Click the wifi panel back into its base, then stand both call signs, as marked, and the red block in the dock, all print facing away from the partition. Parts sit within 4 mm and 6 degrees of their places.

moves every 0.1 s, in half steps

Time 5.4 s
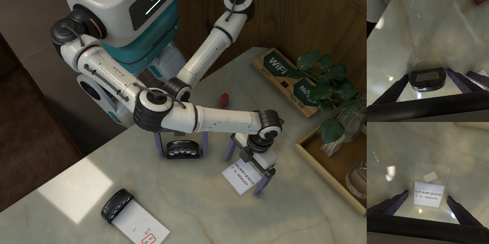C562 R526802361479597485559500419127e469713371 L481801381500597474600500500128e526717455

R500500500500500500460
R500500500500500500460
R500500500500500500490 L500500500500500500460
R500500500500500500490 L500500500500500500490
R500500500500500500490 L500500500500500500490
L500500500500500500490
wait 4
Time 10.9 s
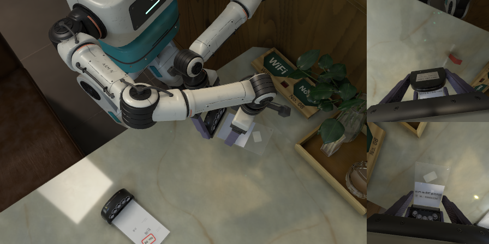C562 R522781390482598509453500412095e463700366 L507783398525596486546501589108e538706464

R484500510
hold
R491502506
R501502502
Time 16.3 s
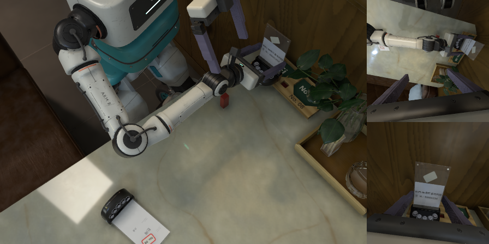C562 R556774454572535560565500424095e449745366 L517709407528591469555512583128e541669485

R547506539509510487500
R553506544509512487500e518570570
R547504539508510492500e518550563
R537506532505506495500
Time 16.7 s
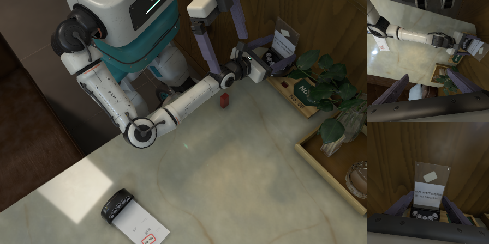C562 R567776463578526557559500419095e453757379 L517709407528591469555512583128e541669485

R526512520
R515516509
R505514503
R500514500
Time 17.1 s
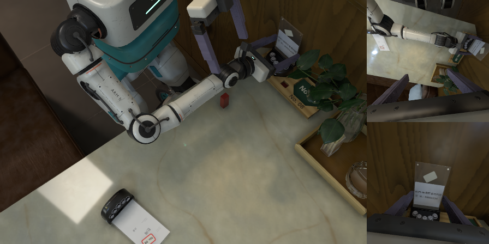C562 R570779465578525557559500419095e455759383 L517709407528591469555512583128e541669485

R498512501
R501506502
hold
R500502500
hold
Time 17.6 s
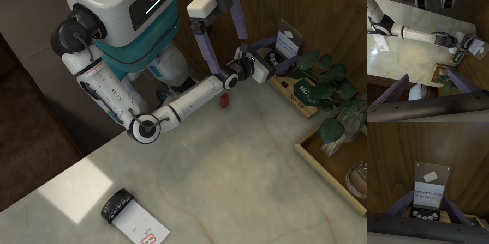C562 R569780465578526557559500419095e455760383 L517709407528591469555512583128e541669485

R500502500500500500533
hold
hold
R500500500
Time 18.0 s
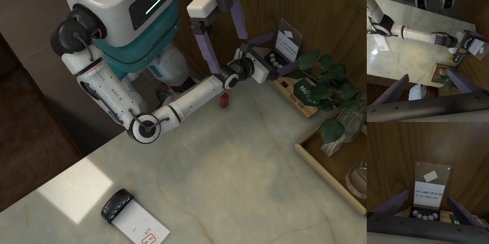C562 R569781465578526557559500419128e455760383 L517709407528591469555512583128e541669485

hold
hold
R498498499
R482494486501500502500
R463488470501500504500
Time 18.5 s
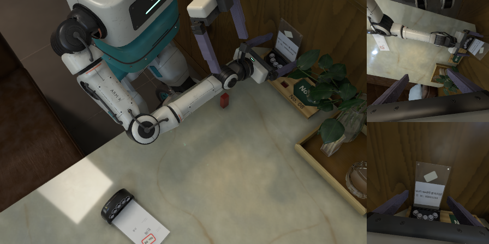C562 R568780464578526557559500419128e454760382 L517709407528591469555512583128e541669485

R449488455503500510500
R438488446504500515500e452472436
R426490430504502524500e447454425
R415494421506504531500e440436419
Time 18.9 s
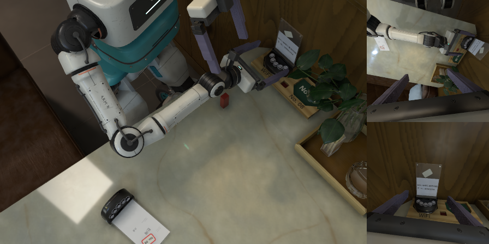C562 R555778452576533556557509418128e443755369 L517709407528591468555512583128e541670485

R407498413506504540500e434422420
R406500409507506544500e430414429
R406502407506508546500
R405504405506510548500
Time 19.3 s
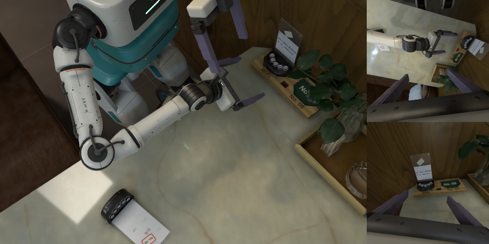C562 R534777432565552554546529416128e427738354 L517709407528591468555512583128e541669485

R405506403507510550500
R404504401504512548500
R404502401502514547500
R404502401500516548500
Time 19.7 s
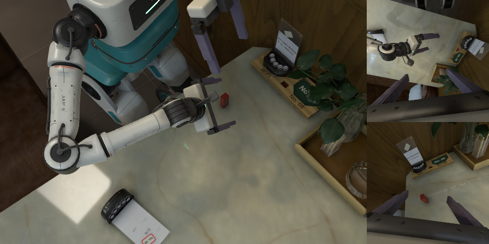C562 R514778411549571551524545414128e411727349 L517709407528591468555512583128e541669485

R406502400500518548500
R406502398497518546500
R406500398497518544500e455462501
R406498398495520545500
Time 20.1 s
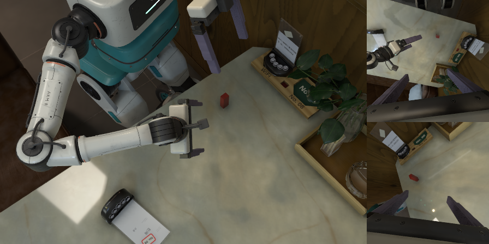C562 R493778389530584545497548412128e399719349 L517709407528591468555512583128e541669485

R405496397493522543500
R405496397493522543500
R405496395490524542500
R405494395488524540500
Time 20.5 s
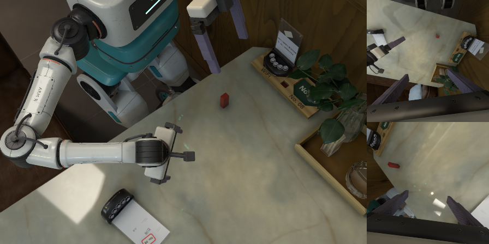C562 R472778367509593537468538413128e391714350 L517709407528591469555512583128e541669485

R405494397485524539500
R405498397485524537500
R404502399483524537500
R407508402482524536500
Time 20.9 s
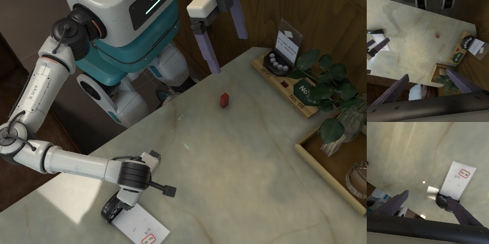C562 R452777345489596527445517418128e388713351 L517709407528591468555512583128e541669485

R420520422485520529500
R434530445489514521500
R461524471493506512500
R487508489495502505500
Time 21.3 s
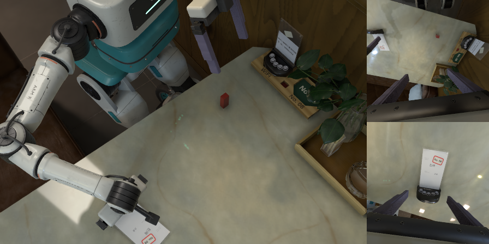C562 R438782333477595522435502424128e386713352 L517709407528591469555512583128e541669485

R499500498
hold
R500504500
R495522505
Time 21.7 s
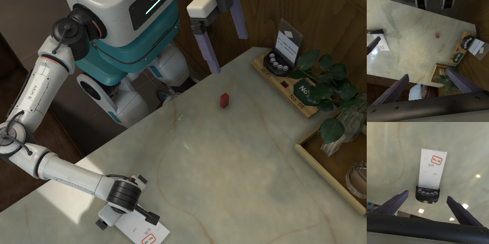C562 R438782333476595521435500424128e386713352 L517709407528591469555512583128e541669485

R490542509
R487550512
R488548511e492500502
R490544509500500500500
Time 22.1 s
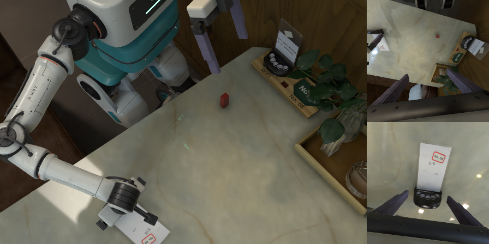C562 R435792335476595521435500424128e385714353 L517709407528591469555512583128e541669485

R491536506
R491532506
R493526506
R493520506
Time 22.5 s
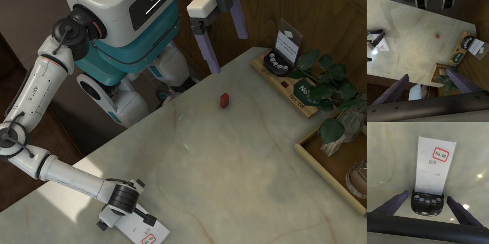C562 R434799337476595521435500424128e384715353 L517709407528591469555512583128e541669485

R497514503
R499508502
hold
hold
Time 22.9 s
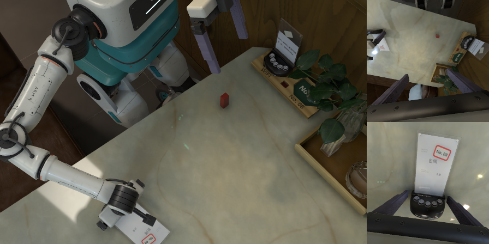C562 R433801337476595521435500424128e384716353 L517709407528591469555512583128e541669485

R500498500500500500460
R500498500500500500460
R500500500500500500460
hold
R500500500500500500460
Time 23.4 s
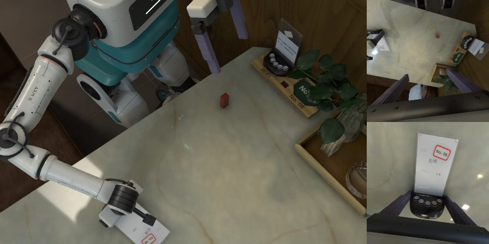C562 R433801337476595521435500424108e384715353 L517709407528591469555512583128e541669485

R500500500500500500490
R500498500500500500490
R500488500500500500490
R500476500
R500466500
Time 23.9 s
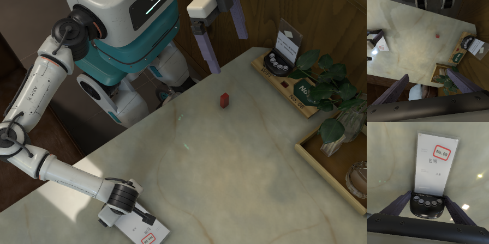C562 R433799337476595521435500424108e383715353 L517709407528591469555512583128e541670485

R502462499
R502474499
hold
hold
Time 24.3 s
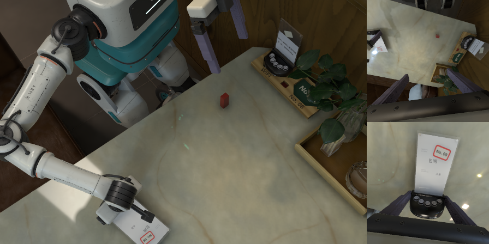C562 R433793337476595521435500424108e382714353 L517709407528591469555512583128e541669485

hold
R527498518502492493500
R558498539505484486500
R578498554506478482500
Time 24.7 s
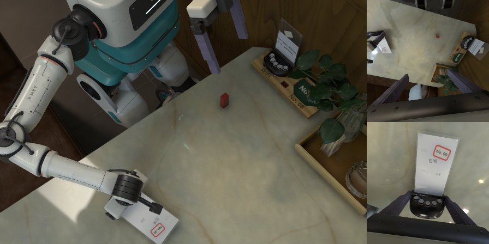C562 R441793343480596521441506419108e384715353 L517709407528591469555512583128e541669485

R588500562507476478500
R594500567508474475500
R598498568508472475500e542504487
R598498568506472476500
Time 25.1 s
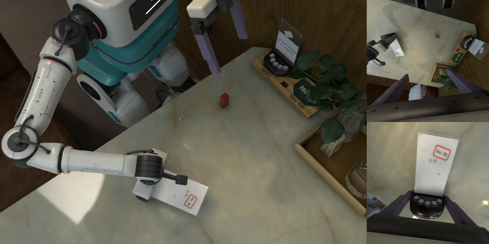C562 R462793357492597523461519410108e392716350 L517709407528591469555512583128e541669485

R598498566504474476500
R598498566504474474500
R597496564504472474500
R597498564502472475500
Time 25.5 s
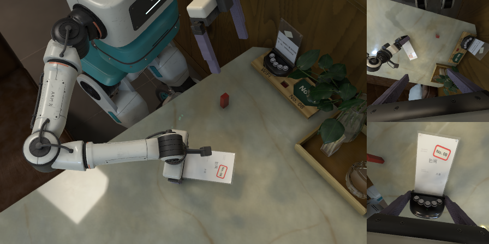C562 R483793371505597526485526405108e404719348 L517709407528591469555512583128e541669485

R597498564501472473500
R598496566501472473500
R599496563499472473500e567512503
R599496563499472473500e570508507
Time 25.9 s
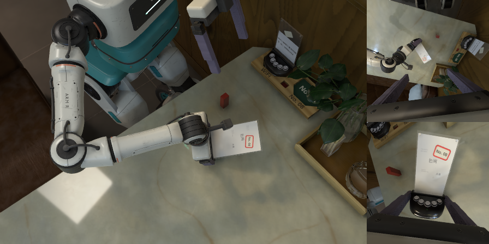C562 R505793386517594528511526404108e418723348 L517709407528591469555512583128e541670485

R599496561499472473500e567516512
R600496559497474472500e569522517
R600496559497474472500e567518520
R602496558497474472500
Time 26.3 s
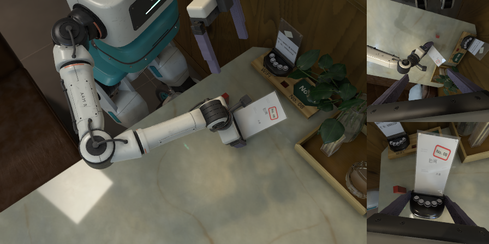C562 R526792399529590531535520409108e434727352 L517709407528591469555512583128e541669485

R603496556496474470500
R603496556498478468500
R605494555501480463500
R609494552506484459500
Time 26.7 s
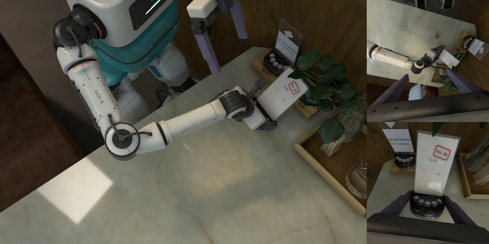C562 R549792412544581538554509417108e448732359 L517709407528591469555512583128e541669485

R609496552509490456500
R603496548515496453500
R595496541519498454500
R578496529521502460500
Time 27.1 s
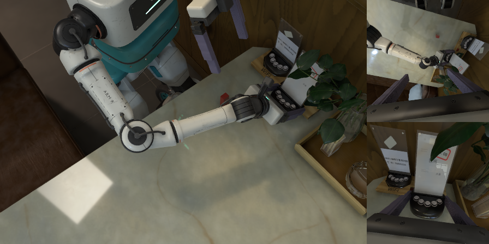C562 R571791423565558548559500420108e454743368 L517709407528591469555512583128e541669485

R556496518519504468500
R531498507511504480500
hold
hold
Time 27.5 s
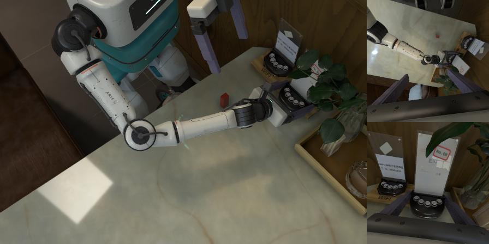C562 R576791424572547551558499418108e455751374 L517709407528591469555512583128e541669485

hold
hold
hold
R520500513505500495500
R540500527510498489500
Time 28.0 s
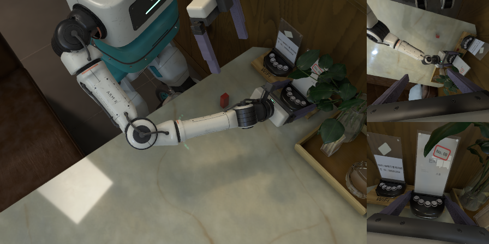C562 R579791426573544552558500419108e455752375 L517709407528591469555512583128e541669485

R548504533512498484500
R547502529512500484500
R541502529509502487500
R536502526507502488500
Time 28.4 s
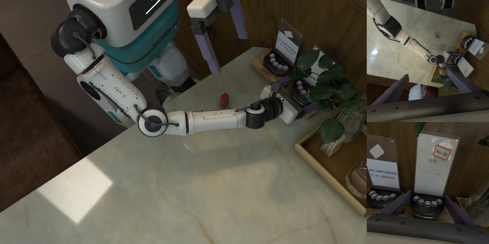C562 R589791433577532556559500419108e462758389 L517709407528591469555512583128e541669485

R525508518506500490500
R515514511505500495500
R508516506
R503514503
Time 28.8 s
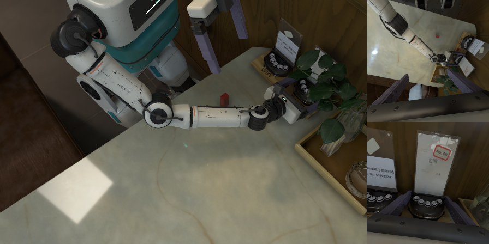C562 R592794435578527556559500419108e466760397 L517709407528591469555512583128e541669485

R500514500
R499512498
R500508500
hold
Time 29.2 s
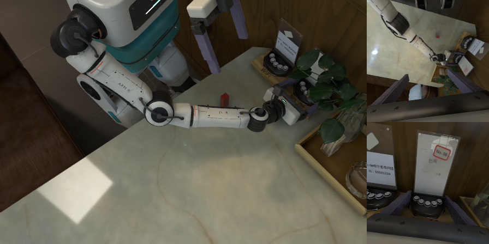C562 R592796435578527556559500419108e466760399 L517709407528591469555512583128e541669485

hold
R498500501500500500520
hold
hold
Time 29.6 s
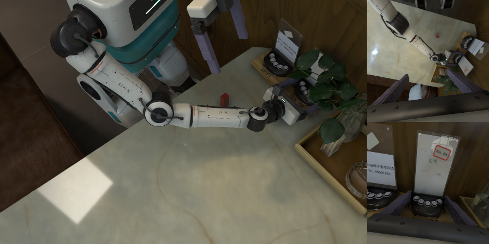C562 R592796435578527556558500419108e466760399 L517709407528591469555512583128e541669485

hold
hold
hold
R499500498
R484492488
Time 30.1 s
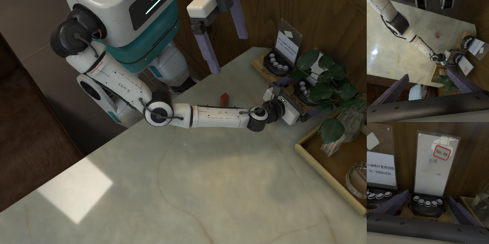C562 R592796435578527556558500419128e466760399 L517709407528591469555512583128e541669485

R467484476501500502500
R450478466502500506500
R440472460503500510500
R424470456507502519500
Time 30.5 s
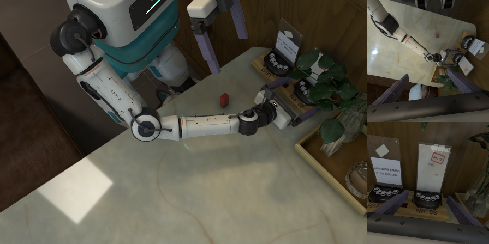C562 R582792428577530556558503418128e455761385 L517709407528591468555512583128e541669485

R414470454510504530500
R414478464512506546500
R426486476515510558500
R441496488514514562500
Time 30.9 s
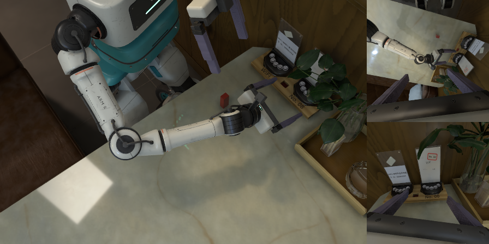C562 R564787420568548555548527416128e445748365 L517709407528591468555512583128e541669485

R453502496512516563500
R459504502508522562500
R458504507503528561500
R454500508496534557500
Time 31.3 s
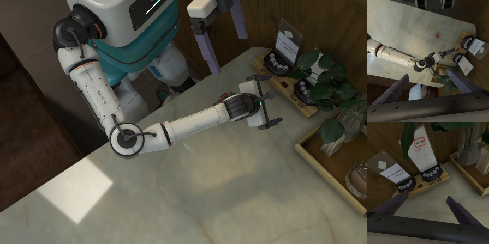C562 R554788420549572549515548414128e451734361 L517709407528591469555512583128e541669485

R451496509488538551460
R444492506479544539460
R440488507472550528460
R437482506465552517500
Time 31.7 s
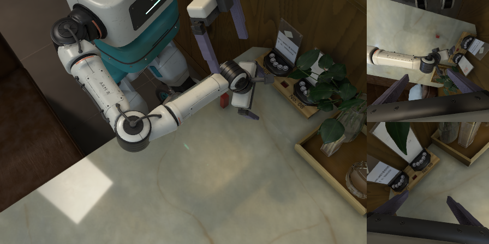C562 R542786422537590523473534410124e457721362 L517709407528591469555512583128e541669485

R437478506460550506460
R437474506457548495460
R437472506455546485472
R437476506456544480500
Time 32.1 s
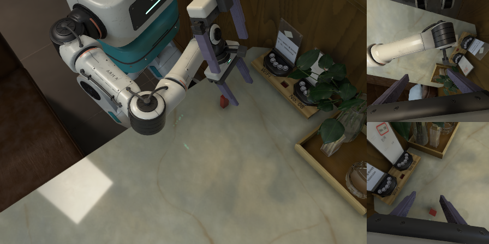C562 R528780423541589480441509419069e468711370 L517709407528591469555512583128e541669485

R440482507459540478500e575482592
R450502507465532478500e568484594
R462518506473524482500e553488585
R478516504485514491500e530496552
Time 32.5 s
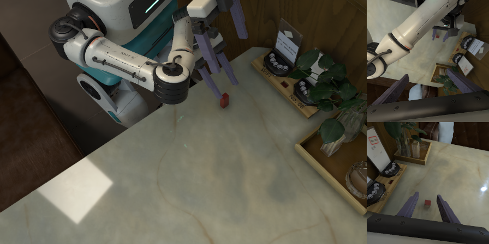C562 R518780424546572448424501435060e481707388 L517709407528591469555512583128e542669485

R492506502
hold
hold
R501500502500500500500
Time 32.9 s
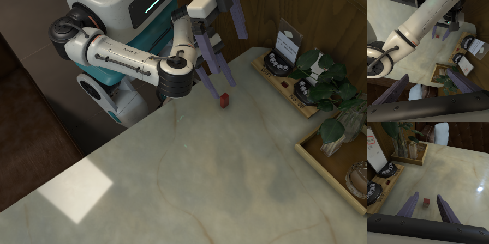C562 R517781424545570445423500437060e483708390 L517709407528591469555512583128e542669485

hold
R498512501
R500534500
R500546500
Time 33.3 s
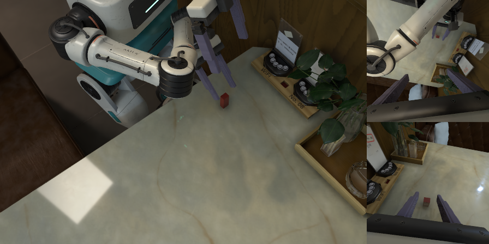C562 R517784424545570445423500437060e483710391 L517709407528591469555512583128e542669485

R500544500
R500538500
R501532502500500500500
R501526502
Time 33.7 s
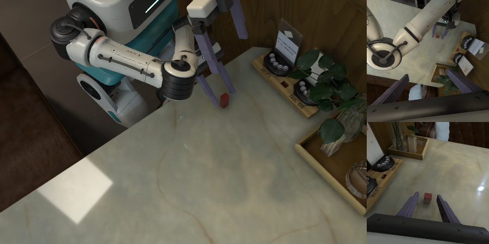C562 R517793424545570445423500437060e483715393 L517709407528591469555512583128e542669485

R500520500
R500512500
hold
hold
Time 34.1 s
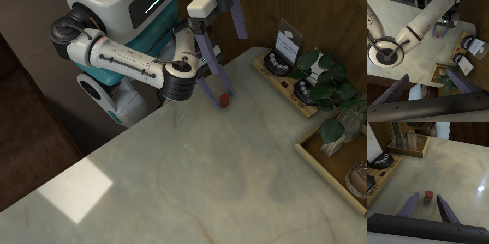C562 R517795424545570445423500437060e484717393 L517709407528591469555512583128e542669485

R500500500500500500460
R500500500500500500460
R500500500500500500460
R500500500500500500460
R500500500500500500466
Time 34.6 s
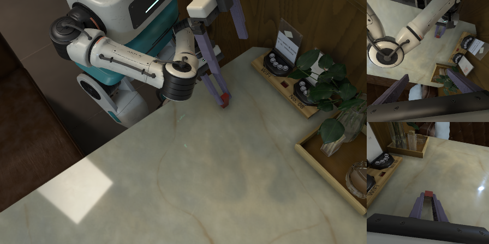C562 R517795424545570445423500437023e484717393 L517709407528591469555512583128e542669485

hold
R500498500
R500488500
R499476498
